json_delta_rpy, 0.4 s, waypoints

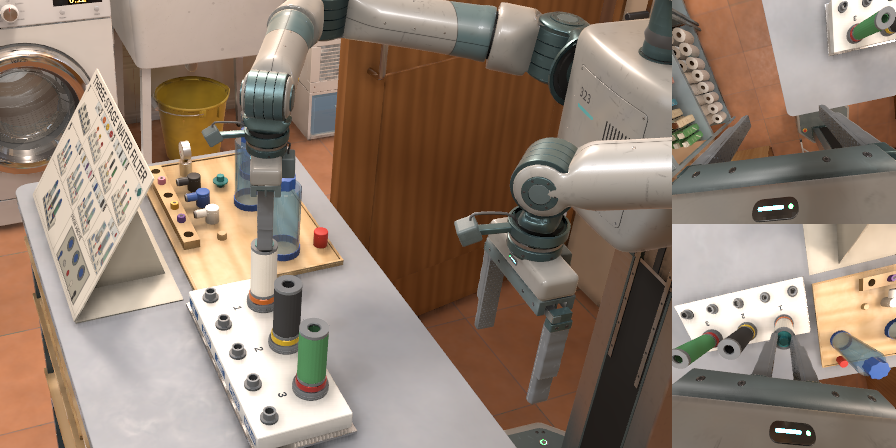R 640 -135 181, 0 0 -100, -29 -96 0, 24. L 468 353 307, 0 0 -100, 0 -100 0, 128. Base. Camera 1020 1113 1110, -31 -76 -57, -94 34 6

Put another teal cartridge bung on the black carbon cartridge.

{"right": {"position": {"x": 0.9, "y": -3.1, "z": 28.3}}, "left": {"position": {"x": 0.0, "y": 0.1, "z": -0.2}, "rotation": {"roll": 0.0, "pitch": -0.1, "yaw": 0.0}}, "base": {"forward": 0.0, "left": -0.1, "turn_left": 0.0}}
